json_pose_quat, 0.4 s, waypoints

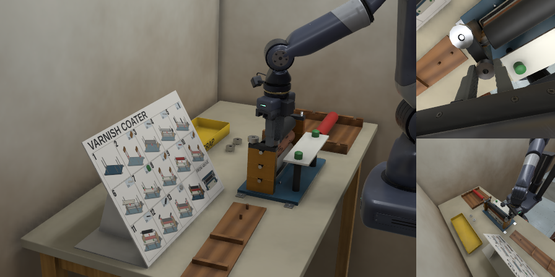R 405 148 163, 0 0 -100, -28 -96 0, 27. Base. Camera 14 1480 705, 37 -85 -37, -92 -40 2
{"arm": {"position": [0.405, 0.148, 0.163], "rotation": [0.001, -0.990, 0.142, 0.002], "gripper": 0.027}, "base": [0.000, 0.000, 0.000]}

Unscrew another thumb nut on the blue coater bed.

{"arm": {"position": [0.406, 0.148, 0.163], "rotation": [0.003, -0.998, -0.066, -0.002], "gripper": 0.000}}
